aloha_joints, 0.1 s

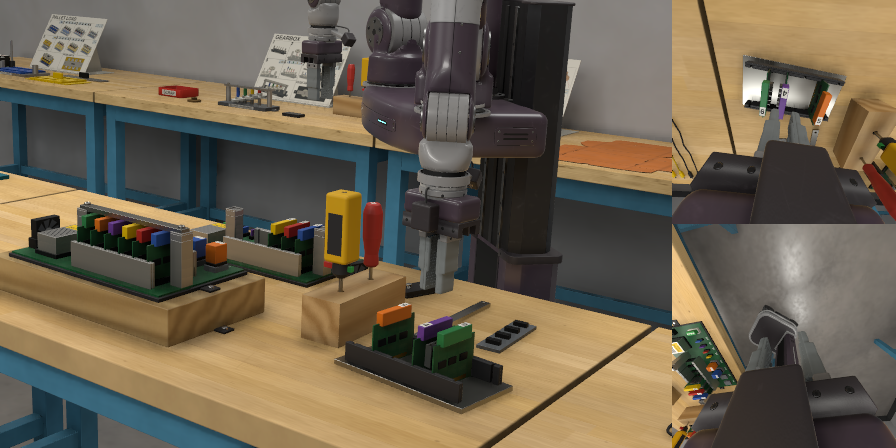R joints 72 -5 45 104 0 36 -23, 156 -476 1129, 0 0 -100, -75 -66 0, 40. L joints 70 37 27 89 0 26 -36, 196 572 1005, 0 0 -100, 56 -83 0, 16. Torso joints 869. Base. Camera 624 1849 1415, -21 -95 -24, -98 21 4
[1.230, 0.649, 0.475, 1.560, 0.002, 0.452, -0.635, 0.17, 1.252, -0.083, 0.780, 1.813, 0.006, 0.633, -0.409, 0.42, 0.869, 0.000, 0.000, 0.000]

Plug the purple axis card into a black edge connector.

[1.233, 0.660, 0.477, 1.553, 0.002, 0.447, -0.638, 0.24, 1.252, -0.083, 0.780, 1.813, 0.006, 0.633, -0.409, 0.42, 0.869, 0.000, 0.000, 0.000]
